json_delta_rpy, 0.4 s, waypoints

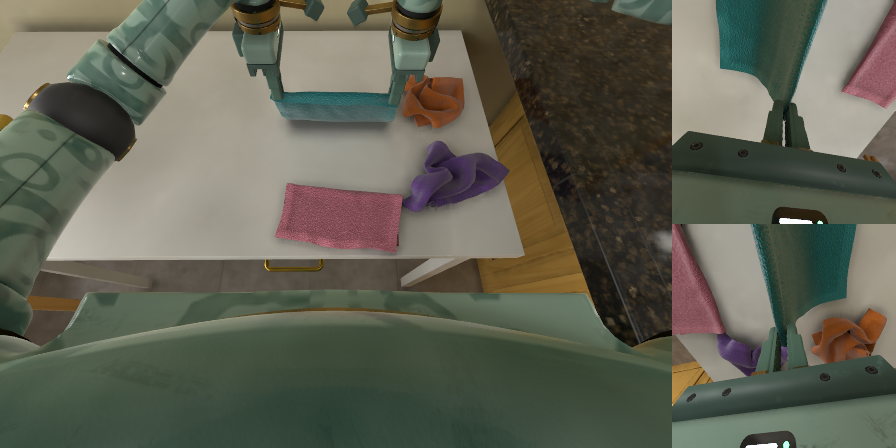R 560 -114 924, 0 0 -100, 100 0 0, 9. L 569 117 925, 0 0 -100, -100 0 0, 5. Base. Head 0 69. Camera 145 0 1291, 36 0 -93, 0 -100 0

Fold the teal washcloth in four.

{"right": {"position": {"x": -50.6, "y": 0.2, "z": 50.4}, "rotation": {"roll": -0.1, "pitch": 0.4, "yaw": 0.0}, "grip": 0.05}, "left": {"position": {"x": -49.4, "y": 0.9, "z": 51.4}, "rotation": {"roll": -0.1, "pitch": 0.1, "yaw": 0.1}, "grip": 0.04}, "base": {"forward": 0.0, "left": -0.1, "turn_left": 0.0}}
